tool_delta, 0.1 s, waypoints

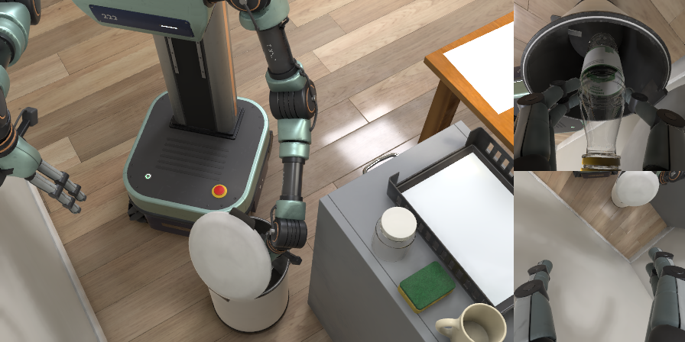R -395 850 471, 0 100 0, 97 0 -25, 126, tips 0 -75 146, 12 74 147, -12 74 147. L -51 1510 621, -34 93 13, -47 -5 -88, 55, tips 0 40 145, 12 -33 146, -12 -31 147. Camera 1890, -3 86 51, 100 4 0

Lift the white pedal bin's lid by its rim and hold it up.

R500500500500500500500 L514501510500504500486t500491499i500509498m500506499
